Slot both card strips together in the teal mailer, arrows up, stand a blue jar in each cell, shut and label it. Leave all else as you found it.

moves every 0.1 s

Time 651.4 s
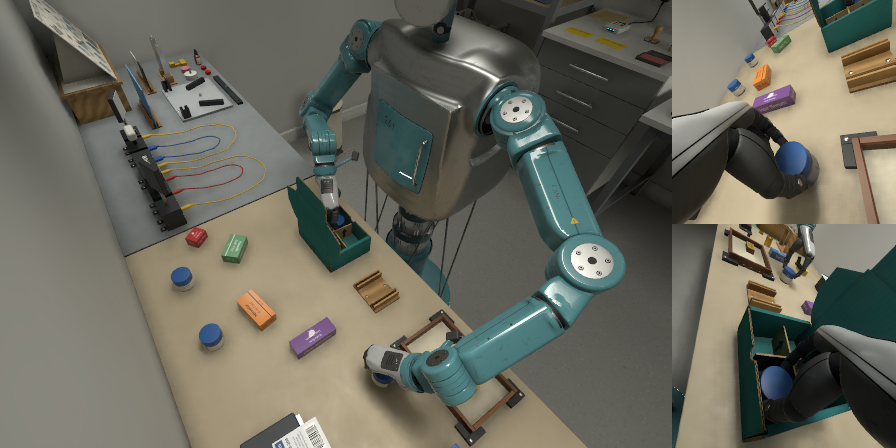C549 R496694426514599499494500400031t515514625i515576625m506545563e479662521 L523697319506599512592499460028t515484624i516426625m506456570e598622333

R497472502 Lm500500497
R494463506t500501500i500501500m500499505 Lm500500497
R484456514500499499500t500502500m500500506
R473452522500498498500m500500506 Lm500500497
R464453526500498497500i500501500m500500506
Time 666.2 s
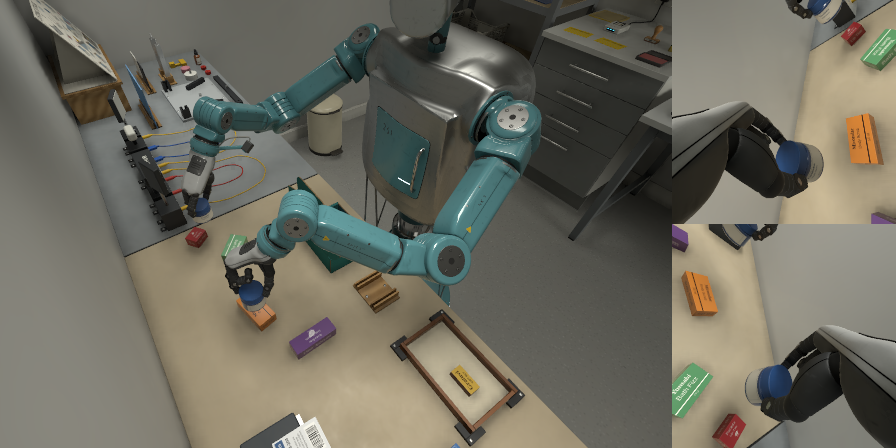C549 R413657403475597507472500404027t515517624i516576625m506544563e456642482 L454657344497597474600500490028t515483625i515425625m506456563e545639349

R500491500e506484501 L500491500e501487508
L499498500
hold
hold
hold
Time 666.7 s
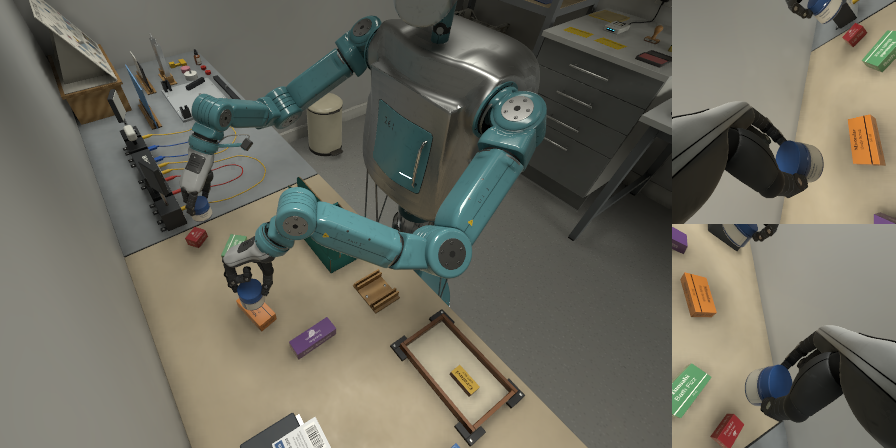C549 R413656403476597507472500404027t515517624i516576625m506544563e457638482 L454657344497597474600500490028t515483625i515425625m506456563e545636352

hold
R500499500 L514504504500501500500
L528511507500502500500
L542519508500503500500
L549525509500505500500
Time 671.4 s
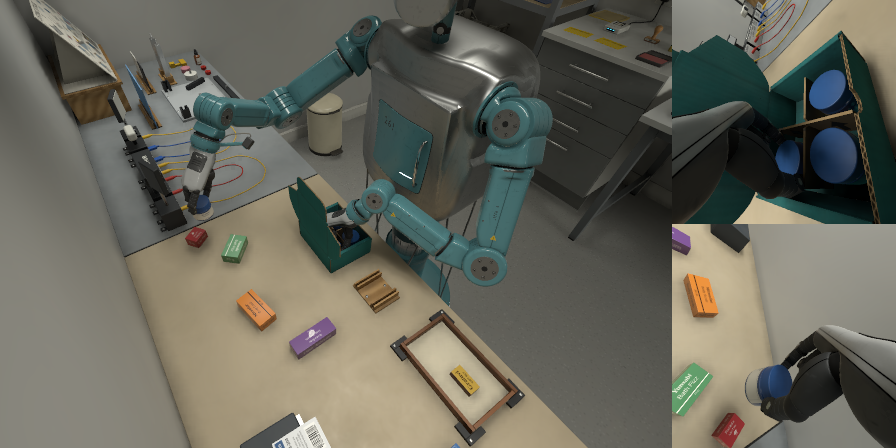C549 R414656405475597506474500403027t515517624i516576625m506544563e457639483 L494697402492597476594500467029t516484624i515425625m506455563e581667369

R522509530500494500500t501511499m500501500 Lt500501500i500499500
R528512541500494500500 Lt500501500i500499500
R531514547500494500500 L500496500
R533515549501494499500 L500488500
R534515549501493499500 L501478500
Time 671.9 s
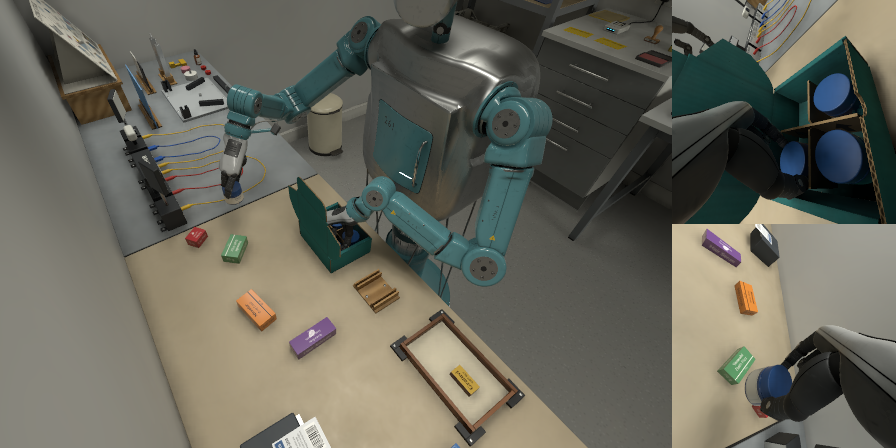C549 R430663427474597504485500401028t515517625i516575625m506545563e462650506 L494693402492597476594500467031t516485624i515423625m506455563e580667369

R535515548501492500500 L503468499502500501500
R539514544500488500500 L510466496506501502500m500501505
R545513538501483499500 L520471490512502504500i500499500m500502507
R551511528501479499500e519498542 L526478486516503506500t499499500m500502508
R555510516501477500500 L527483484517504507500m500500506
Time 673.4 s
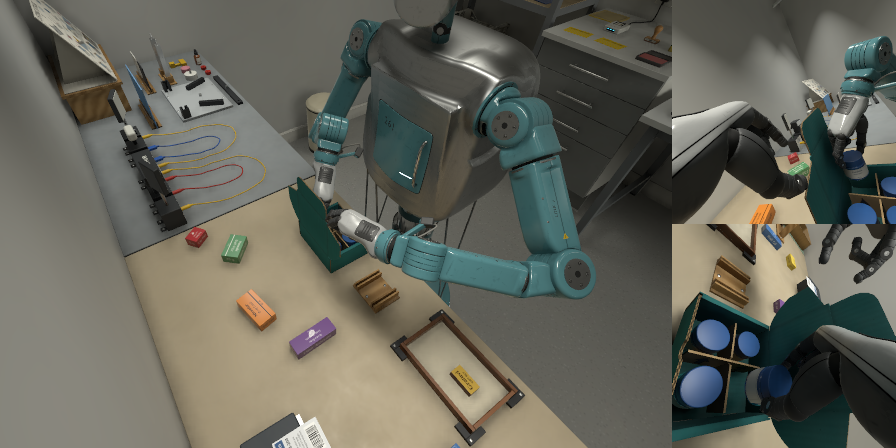C549 R485678417474597502495501400028t515517625i516576625m506545563e487669500 L499650378465573558579556477029t515484624i515422625m506457574e604646346

R500501499 L487492493518503507500
L493501499518503507500
L499508504517503506500
L505513508513503505500
L506512509508502503500
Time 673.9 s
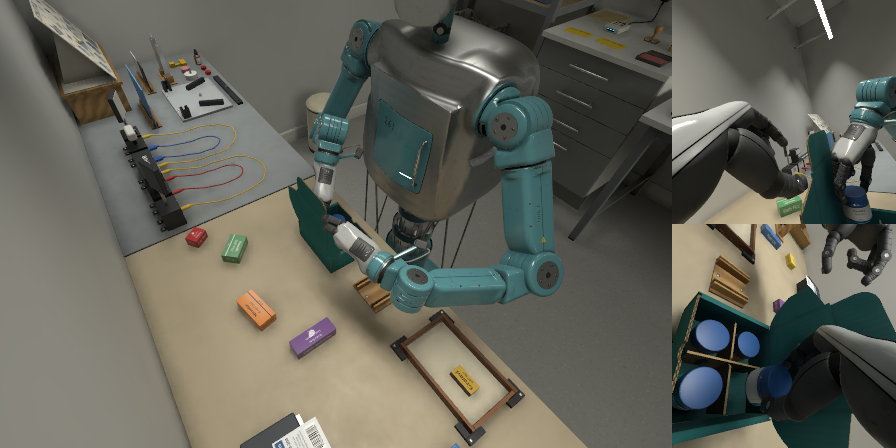C549 R484678417474597502495500400028t515517625i516575625m506545563e488669500 L497651380461550578571570491029t515484624i515422625m506457574e599657356

L504506505504501501500
L501501501
hold
hold
hold
R500512500 Lt500497500i500503500
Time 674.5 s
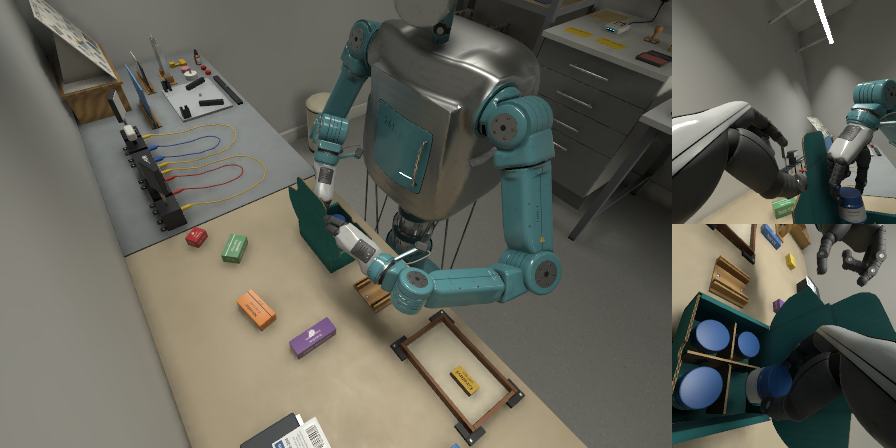C549 R484679417474597501495500400028t515517625i516576625m506545563e488669500 L498652380462548579571570492029t515484624i515422625m506457574e599659358

R499524501 Lt500492500i500505500
R499530501500501500500 Lt500495500i500505500
R500529501 Lt500496500i500505500
R501525500 Lt500497500i500505500
R500519500 Lt500497500i500505500
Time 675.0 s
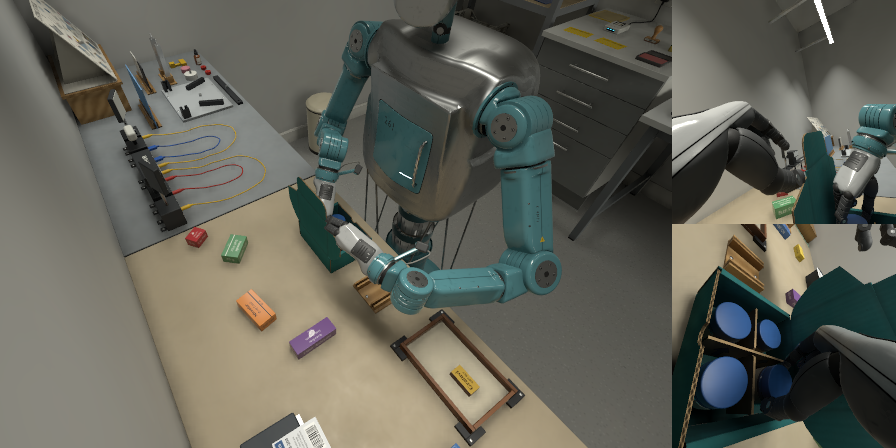C549 R484693417474597502494500400028t515517625i516576625m506545563e491671507 L498652380462548579571570492018t515477624i515430625m506457574e599659358

R500513500 Lt499500500i500501500
R500510500 Lt500496499i500505499m500500499
R500505500 Lt500499500i500501500m500499500
Lt500498500i500503500
Lt501495499i501506499m500500498
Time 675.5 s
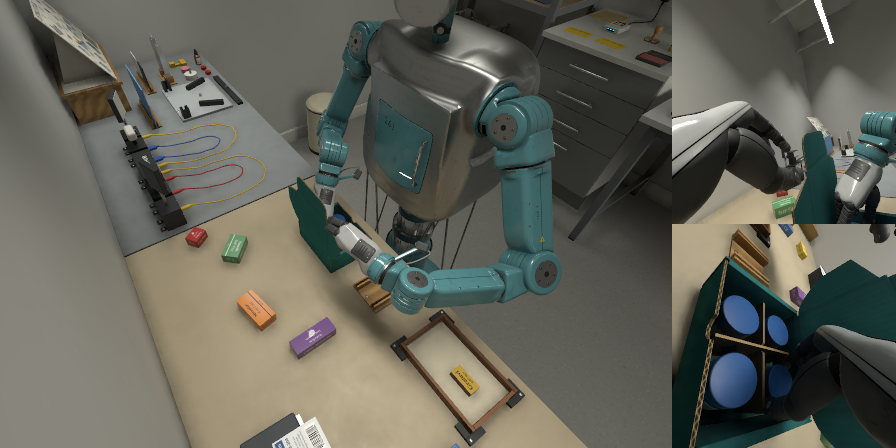C549 R484696418474597502494500400028t515517625i516575625m506545563e492671509 L498652380462548579571570492014t515474624i515434625m506456574e599659358

Lt500499500i500501500m500500501
Li500497500m500500501
Li499496501
hold
Rt500508499i500492499 Lt500503500i500497500
Rt500503500i500497500
Rt500499500i500501500 Li500498500
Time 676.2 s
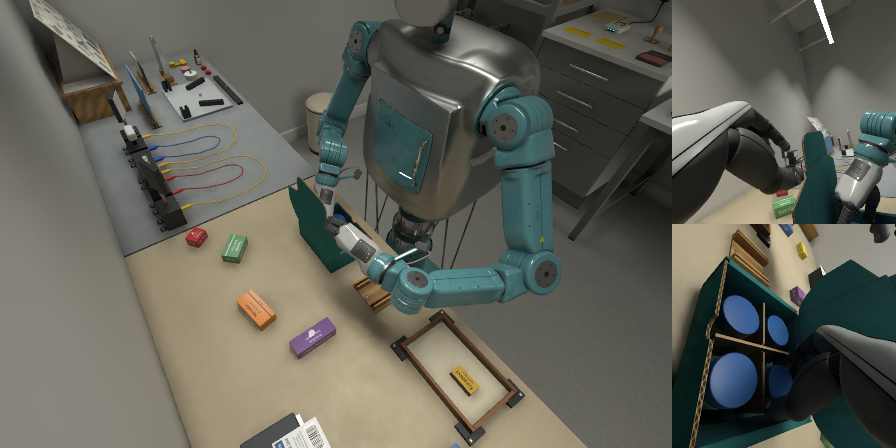C549 R484696418474597502494500400029t515517625i515576625m506545563e492671509 L498652380462548579571570492017t515475624i516431625m506456574e599659358

Rt500499500
R500500500t500499500i500501500
R500493500
R500484500 L499500502
R500473501499499500500 L493500511
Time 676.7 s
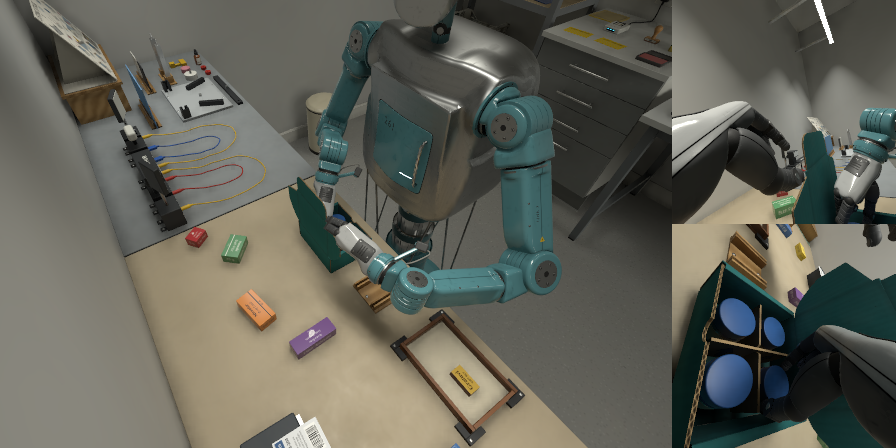C549 R484693418474597502494500400031t515515625i515578625m506545563e492671508 L498652381462548579571570492018t515476624i515430626m506456574e599659358

R499466506499499498500m500499503 L487500520500500501500
R495460519496498491500m500498507 L483500525
R492459532493497484500m500498507 L483500525499500502500
R488462538491496479500m500500507 L486500523498500503500
R483466538490495476500m500500505 L489500519497500505500
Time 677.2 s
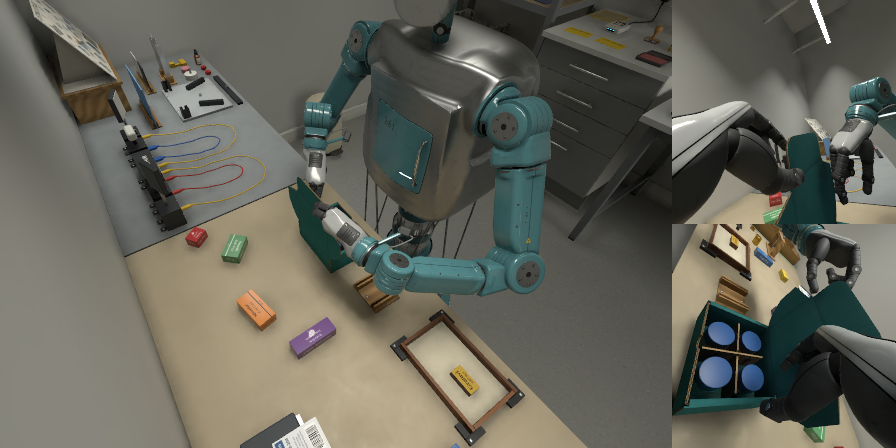C549 R482674429494599492498492400030t515515625i515578625m506543570e485667516 L490652392460548578569572491018t515476624i515430626m506456574e593662361

R476468532489495475500 L494500512494500509500
R470469524489495475500m500500502e489485524 L499501506491500514500
R464472515489495475500e488490507 L504502504488500518500
R463477508489495475500e487494495 L506502504486500521500
R467488502489495476500e491499487 L507503505485500522500
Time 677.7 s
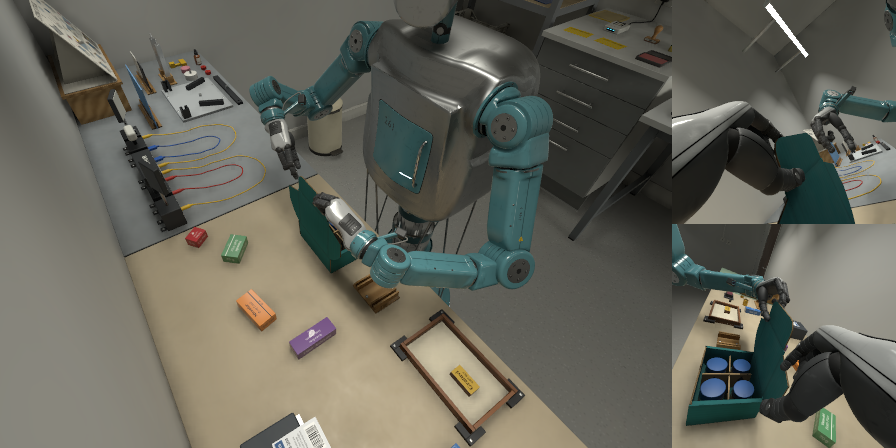C549 R468658439539588474499472404030t515515625i515578625m506543574e478660526 L489652396447549569548585476018t516476624i515429626m506456574e592667367

R473499498489495476500 L508503505485500523500
R479510494489495476500 L508504505485500523500t498501501
R484517490489495476500 L506505505485500523500e502505512
R488521485490495477500 L505506504484500523500t496502500i500502499e501504511
R491519481491496480500 L505507504484500523500t495502500i500503499
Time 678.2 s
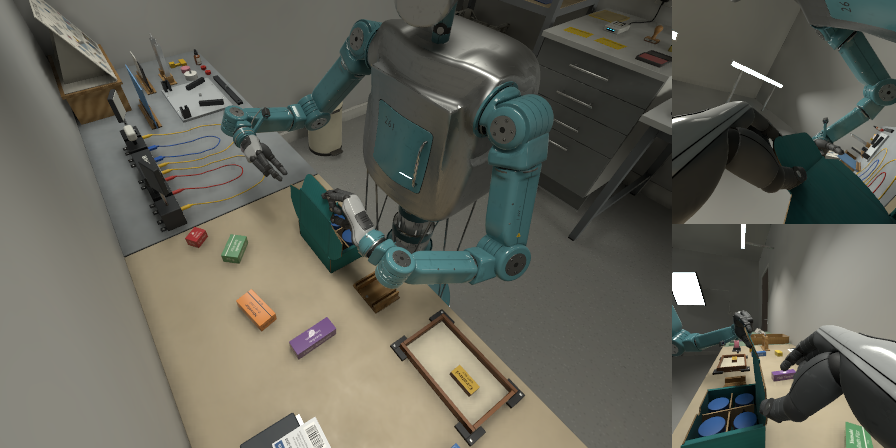C549 R458662435575557465492455411030t515515625i515578625m506543574e477662514 L492654398428540557511587452019t518476625i514427626m506456574e593670375

R497514478494497485500 L504509504484501522500i501504499
R503509479497498491500 L504510503484501522500t494503500
R504505486499500496500 L503510502484500523500i501504500
L503511502485500523500t497501500i501502500
L502512502485500523500t500497499i501505499m500500499
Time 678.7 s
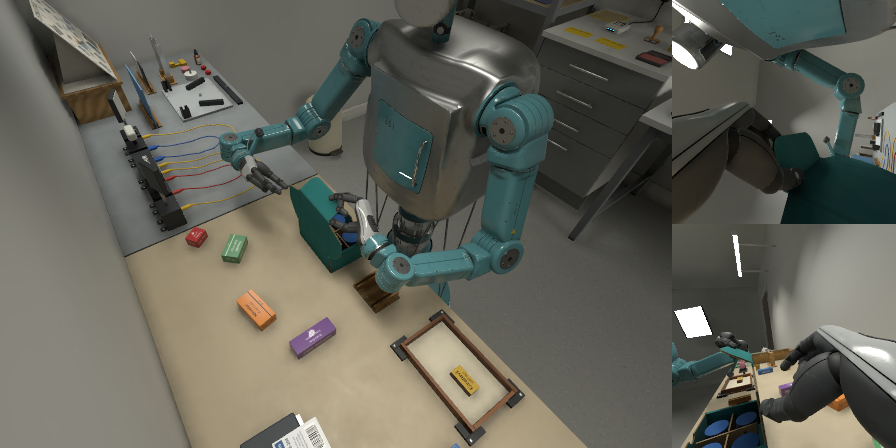C549 R459665427584542464487451414030t515515625i515578625m506543574e477664505 L494657400415521548478568430017t514475624i515428625m506456574e592672382

L501513501484500522500t501496499i501506499m500500497
L500513500484500522500i501505499
L499513500484500522500m500500497
L498515499485500521500t500505501i500501500m500500502
L497516498487500519500i500501501m500500502
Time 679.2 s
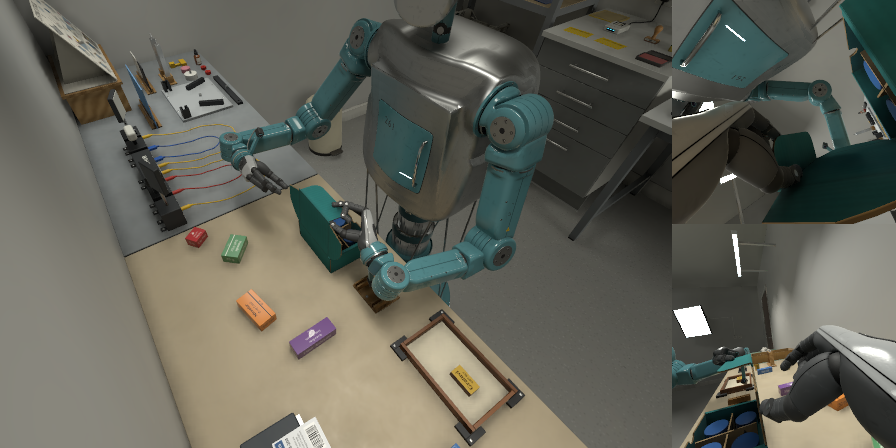C549 R459665427583542464487451414030t515515625i515578625m506543574e477664505 L494663400411498545457533416013t515471623i515429625m506456571e589673385

L497513497490500515500t500506501m500500502
L497509498493500509500t500506501m500500502
L499502498498500500500i501502500
L501495498504500492500t500505501
L504488496509500485500e509498493
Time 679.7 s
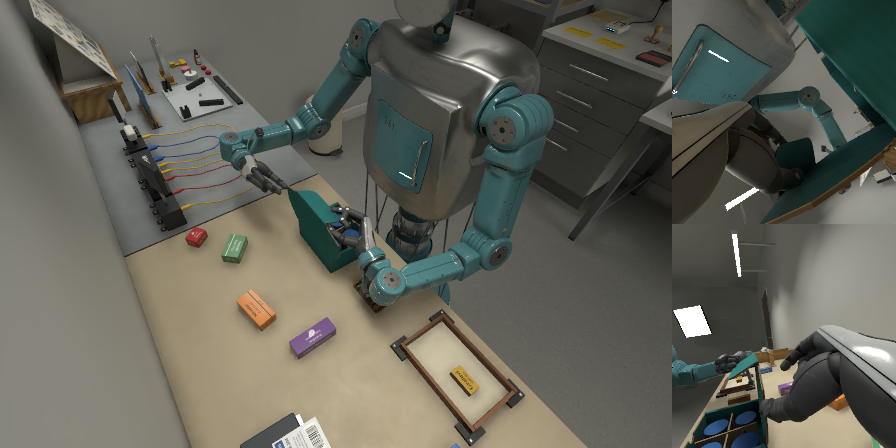C549 R459665427583542464487451414030t515515625i515578625m506543574e477664505 L494665399411492545454522414019t515477624i515428626m506457574e588673385

L506484494513500481500i501503499e512498491
L510483486514500479500t501500500
L514484477514500479500t500498500
L518488469513500480500
L519492467512500482500i500501500
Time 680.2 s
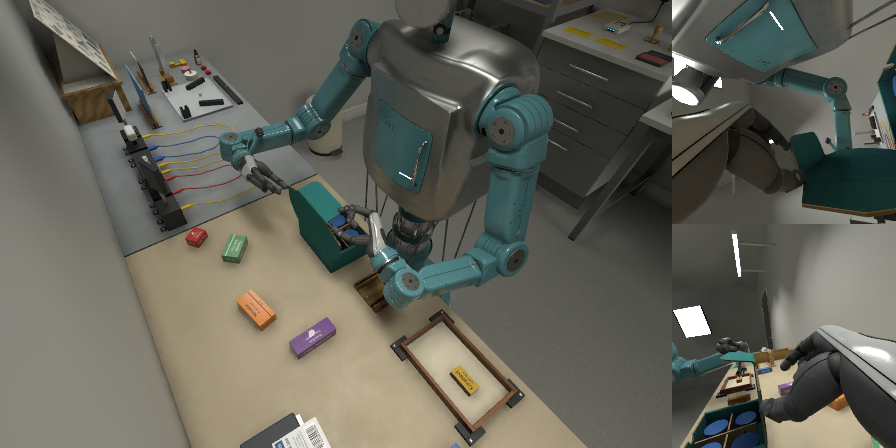C549 R459665427583542464487451414030t515515625i515578625m506543574e477664505 L500658390412514546469556423019t515477625i516431625m506456574e595671377

L514496472511501483500i499500500
L508499479510502482500i499499500
L506500480510502481500
L506501478510502480500i500499500
L508502474510503479500
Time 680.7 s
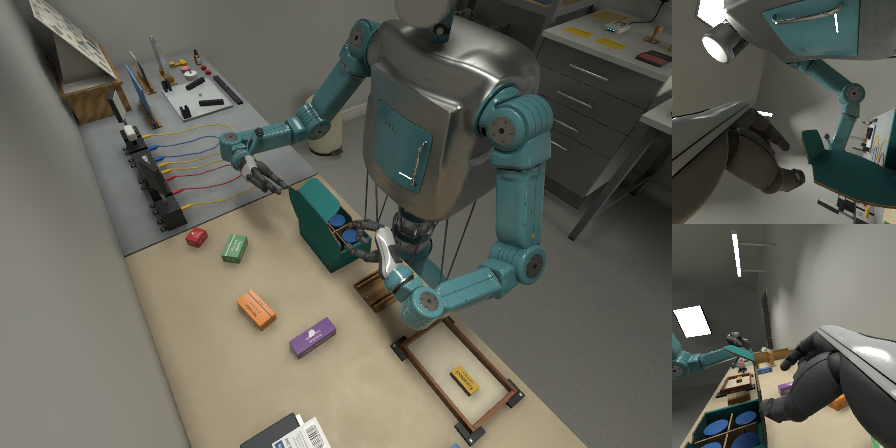C549 R459665427583542464487451414030t515515625i515578625m506543574e477664505 L506658377422534553490577437019t515477625i515430625m506456574e599666368

L510502471510503479500e504483475
L511503469510502479500
L512503468510502479500
L510503471510503479500
L506503476510503479500
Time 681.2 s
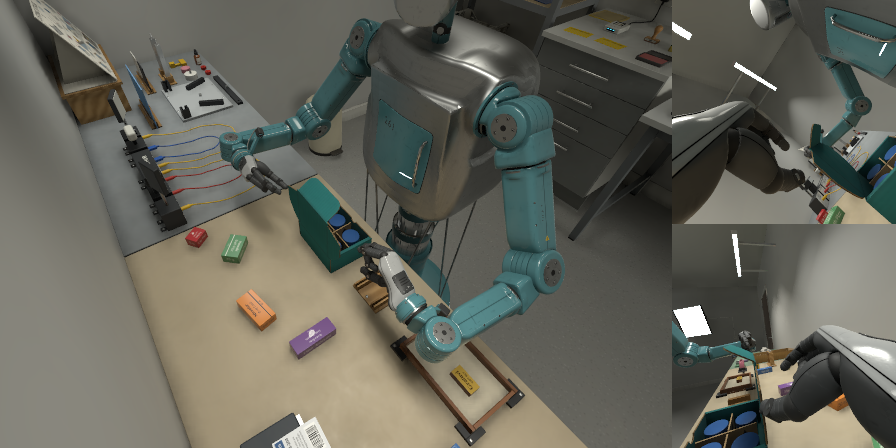C549 R459665427583542464487451414030t515515625i515578625m506543574e477664505 L513660362442549564519586452019t515477625i515430625m506456574e600657356

L501504483510503479500
L497504490510503479500
L492504497509502479500
L487504504509502479500
L483504510510503479500e486495493
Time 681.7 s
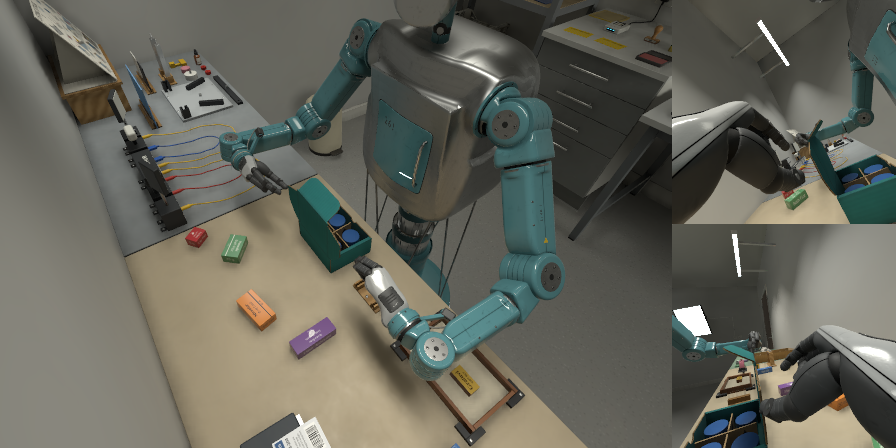C549 R459665427583542464487451414030t515515625i515578625m506543574e477664505 L511662358465554576550580466019t515477625i515430625m506456574e595653351

L480504515510503479500
L478505518510502479500
L477505520510502479500
L476505521509502480500
L475505523509502481500
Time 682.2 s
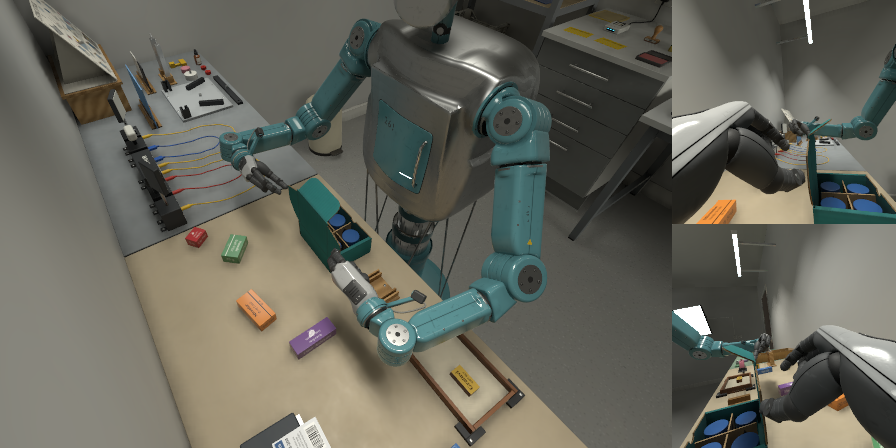C549 R459665427583542464487451414030t515515625i515578625m506543574e477664505 L500664368490548587576560476019t515477625i515430625m506456574e585653350

L477504522507502485500
L481502520505501490500
L489501512502500495500
hold
L500500500500500500500
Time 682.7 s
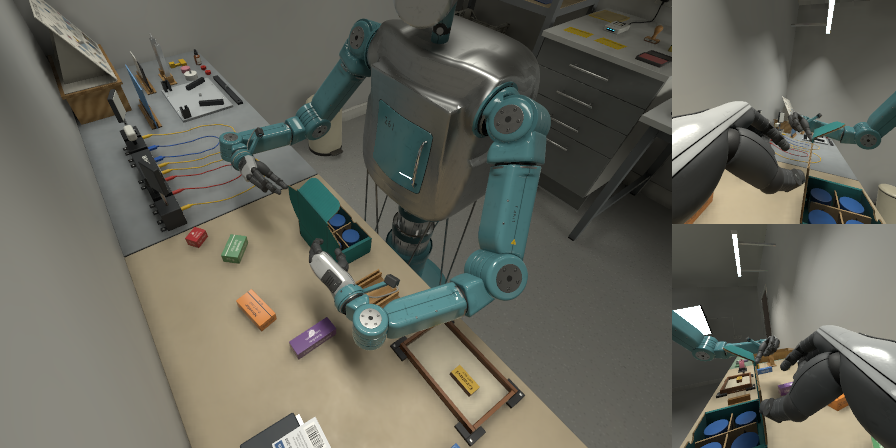C549 R459665427583542464487451414030t515515625i515578625m506543574e477664505 L493665376499542591585549479019t515477625i515430625m506456574e578654351

hold
Rt500498500i500503500 Lt500502499i500497500
Rt500494500i500507500 Lt500508499i500492500
Ri500506500 Lt500513500i500487500
hold
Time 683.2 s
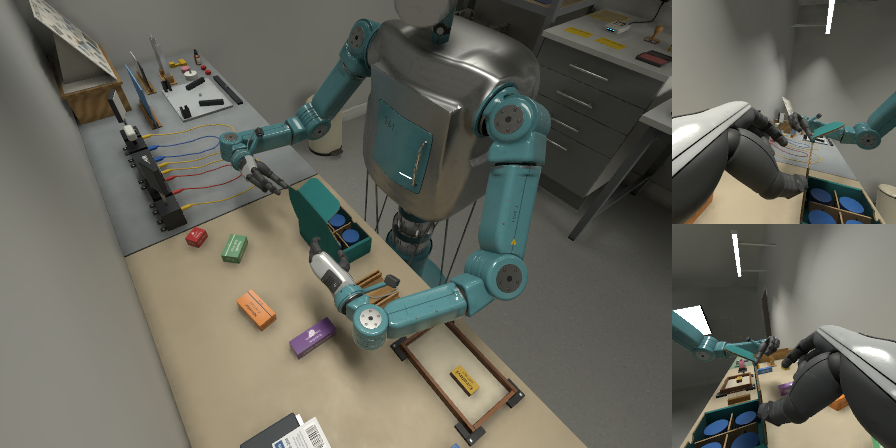C549 R459665427583542464487451414038t515510625i515584625m506543574e477664505 L493665376499541591585549479033t515487624i515420625m506456574e578654351

Li500494500
hold
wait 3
R501500496501499498500 L499500501501500498500
R502500493502499496500 L497501503502499496500
R503501492503499495500 L495501504503499496500
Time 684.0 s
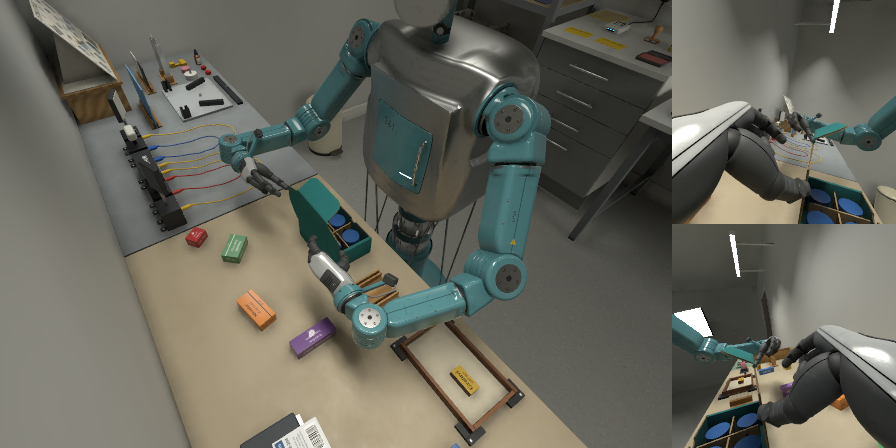C549 R459665425585539466486453413039t515510625i515584625m506543574e477664504 L492665377500540592586546480039t515490625i515416625m506456574e577654352

R503501494503500496500 L496501504503500496500
R504501497502500497500 L498501505502500497500
R505501499502500497500 L501501506501500498500
R508501500 L503501507501500498500
R510501501501500498500 L505501509502500498500
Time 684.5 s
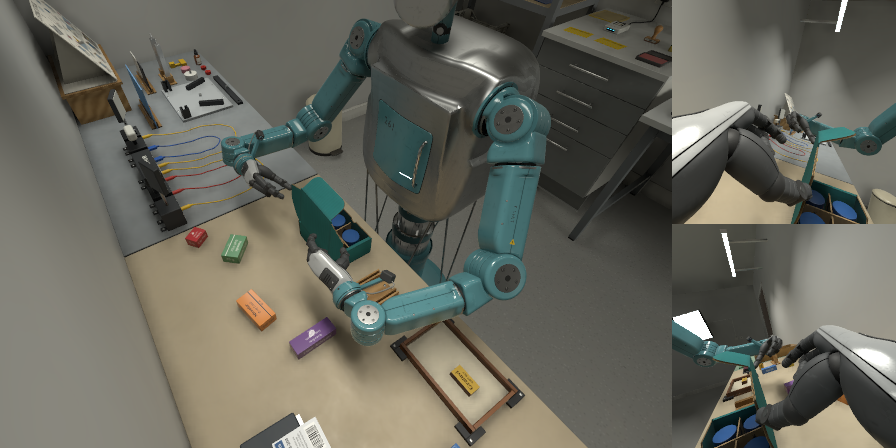C549 R462665424587536467485457411043t515506625i515584625m506543574e478664503 L492665379502537593589542481042t515494624i515416625m506456574e578655352

R512501502501500498500t500504499 L507501511502500498500
R514500503501500498500t500504499 L509501512t501496500
R515500503t501507500 L508500513501500499500t501494500e512501500
R515500501 L506500514t502492500
R515500498t503510500 L504500515t503490500
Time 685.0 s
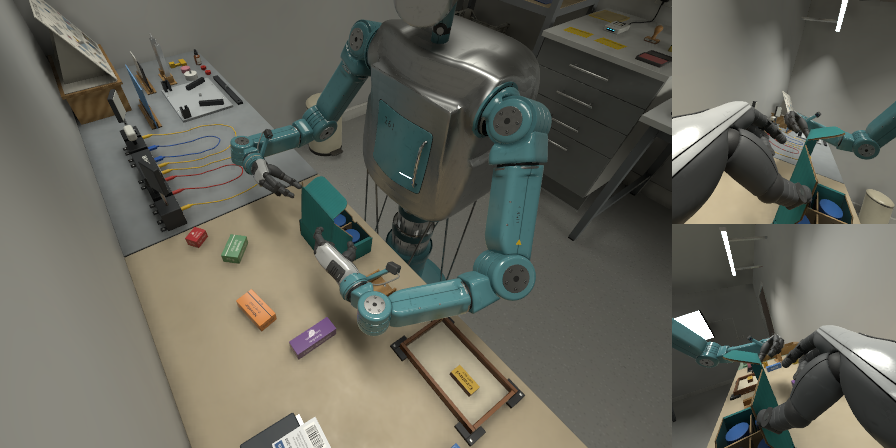C549 R469666426588535468484459410043t513505624i515584625m506543574e482667507 L496666385504535594589541481043t514495624i515416625m506456574e583656352

R514500495t503510500 L501500515t503490500
R513500492t503509500 L498500515t503491500
R511500489 L494500515
R511500485 L491500515
R511500485 L490500516500499501500
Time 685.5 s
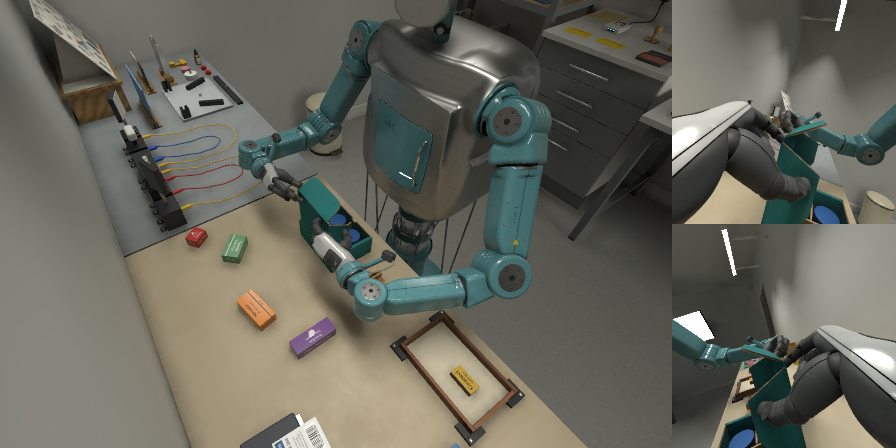C549 R475666420588535468484459410037t517512624i515584625m506543574e486669505 L493666393503535594589541482037t517488624i515416625m506456574e582658355

R510500493497501504500 L497500513497499504500t500497500
R511501501494501508500t500503500 L505501509494500508500t499497500
R512502507492500511500t499502500 L511502508492500512500t498498500
R513502508492500513500t498502501 L513503509492500513500
R508502506494500509500t498501501 L509502506495500509500t498499500
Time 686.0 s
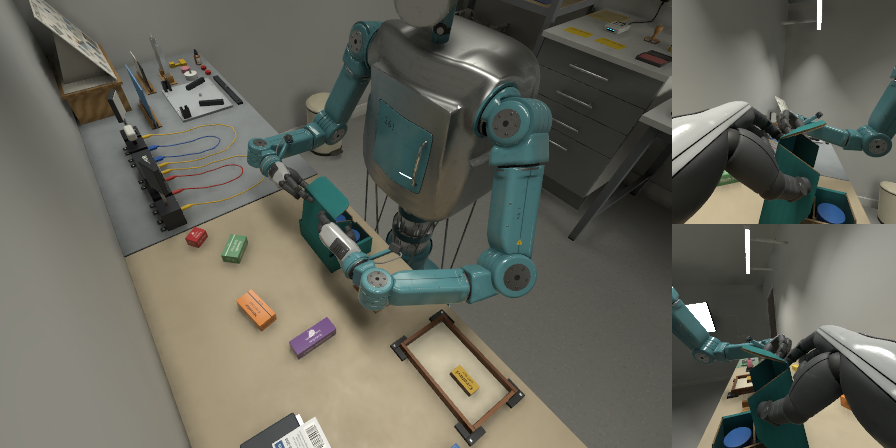C549 R481667422581545463491447416037t516511625i515585625m506543574e491671508 L497667398496545589582553477037t516488624i515416625m506456574e586659357

R503501502 Lt498499500
Rt498501500
Rt498500500 Lt498500500
R502501500500500501500t498498499i500501500 L501501501499500501500t498502500i500499500
R507503503496500506500 L505502505496500506500t498502500
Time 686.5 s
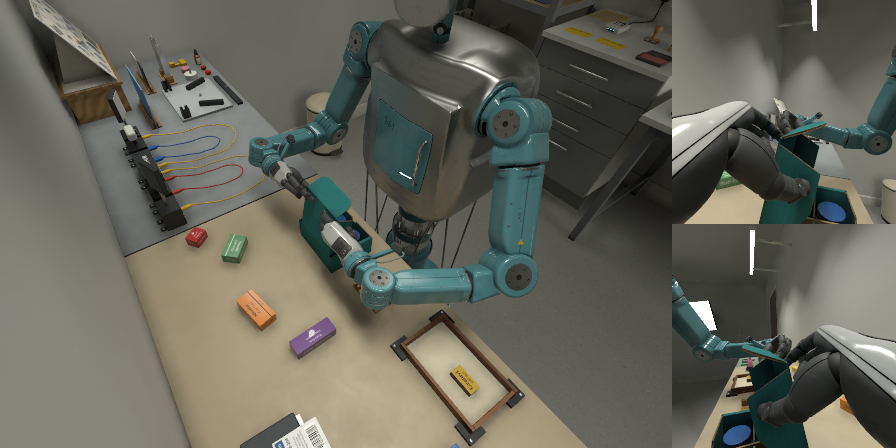C549 R481667422580547463493446416039t515510625i515585625m506543574e491671508 L497667398495547588580555476039t515490624i515415625m506456574e587660357

R512505507493500511500t498498499 L511504509492500511500t498502500i500498500e514501501
R516507510490500515500 L515507511489500515500i500499500e518501503
R516509510488500517500t499499500 L516509511488500517500t499501500
R516510510488500517500 L515511510489500518500
R515511509488500517500 L514512510489500518500
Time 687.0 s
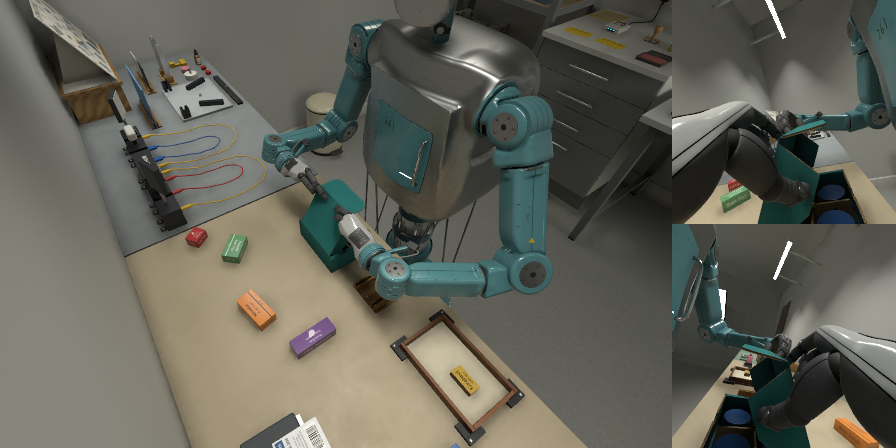C549 R488672427565559452510431429042t514507624i515586625m506543574e500673514 L504672403479559578562569464042t514493624i515414625m506456574e596661360

R514512508489500517500 L513512509489500517500
R512512508490500516500t501501500 L512512508489500515500
R507510507494499516500t501501501 L510510505487498511500t501499500
R503507506499498517500 L510506503485494508500
R502503505505498515500t501502501 L511501502484491508500i500501500
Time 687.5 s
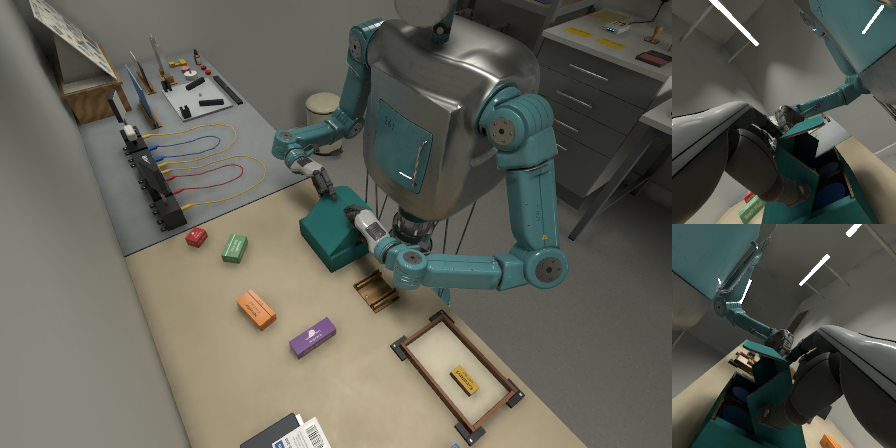C549 R492677430546571446533430437043t514508625i515587625m506543574e506673520 L509677405461570560549571449043t514492624i515413625m506456574e607661364

R503501504509498512500t501501500 L513498503485490510500
R503499503511498511500 L517496507486489513500
R502498502511499511500 L522497510486489515500e544486515
R501497501511499510500t500499500i501497501 L525502512487489516500
R500496501510499509500 L523508511488488516500
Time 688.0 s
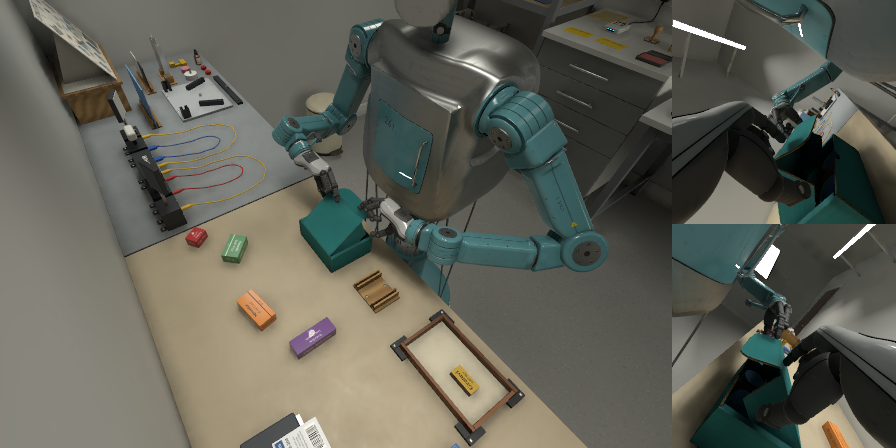C549 R492677432531587462547452426042t515508625i515587626m506543574e499671522 L519677408434569531543568440042t515492624i515414625m506456574e627655371

R500495500509499509500 L520513509489488516500
R501496500508500508500i501496500 L516515507491490514500
R501499501505500505500 L508518503494494509500
R501501501 L500519500
R502503501 L495520497
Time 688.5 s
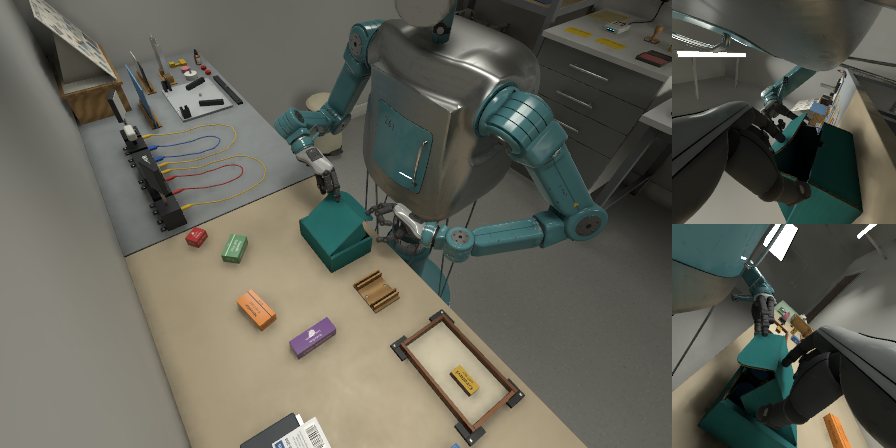C549 R492676433522593471551463422041t515508625i516585626m506543574e494670521 L523685410420559515539568438042t515492624i515414625m506456574e638655393

R502504501 L494519496
R503505502 L494517496
R503506502i500501500 L494516496
R504507502i499502500 L494515496
R504507502e508502502 L496513497i501503501
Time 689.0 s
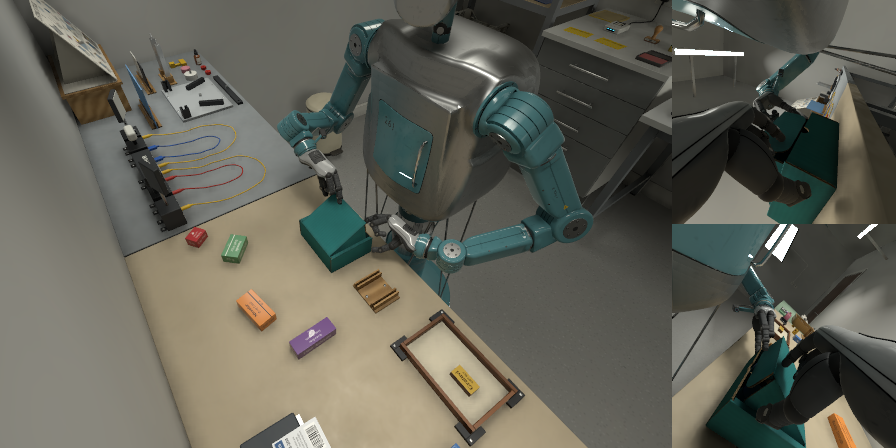C549 R494679434523593471551463422042t515508625i515585626m506543574e496670523 L520693408420558515538568438043t515492624i515412625m506456574e633660395

R502505502 L498508499
Li500504500
R500501500 L499501499
Li499503500
hold
hold
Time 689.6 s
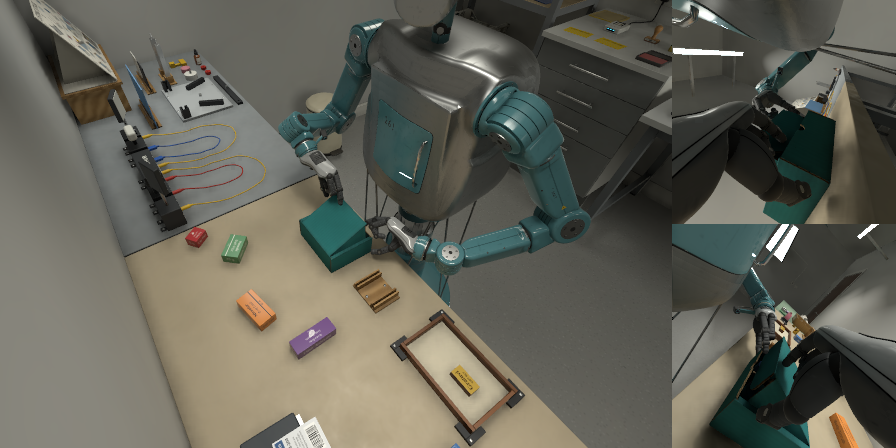C549 R494680434523593470551463422042t515508625i515586626m506543574e498670523 L520694408420559515538568438042t515492624i516414626m506456574e632661396

Li499503500
R500500501503500502500i501500499 L500500500
R501500502506501504500 L501500501
R502500503509502505500i501499500 L502499502501499500500i499502500
R502499502510503506500i501497500 L503498503
